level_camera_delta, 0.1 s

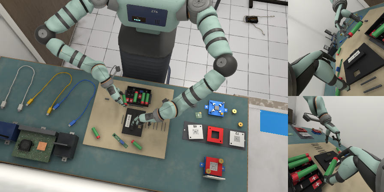R -82 1120 415, 47 88 -9, 21 -22 -95, 39, tips 13 3 105, 13 73 105, 5 37 53. L 7 1116 287, -24 94 -22, 96 26 6, 51, tips 13 4 105, 12 -83 105, 6 -36 62. Base. Camera 1200, 2 93 37, 100 -2 0

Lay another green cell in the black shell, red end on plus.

R508502511505509488485t500517499i501482499m500500500 L497501487489510497501t500500500i500500500m500500500 B500500500
